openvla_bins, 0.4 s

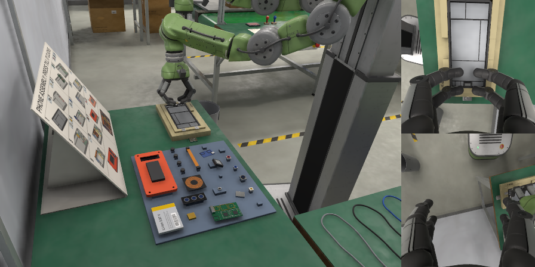R -66 -374 1166, -4 84 54, 12 54 -83, 126, tips 18 -74 147, 18 74 147, -18 74 147, -18 -74 147. L -83 -105 1077, 2 92 39, -94 15 -31, 15, tips 18 16 130, 18 -15 131, -18 -15 131, -18 15 130. Camera 537, 5 -84 -54

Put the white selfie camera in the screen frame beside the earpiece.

128 128 128 128 128 128 255 128 128 128 128 128 128 128 128 128 128 128 128 132 133 99 135 127 130 20 128 127 127 128 131 127 128 130 127 128 126 127
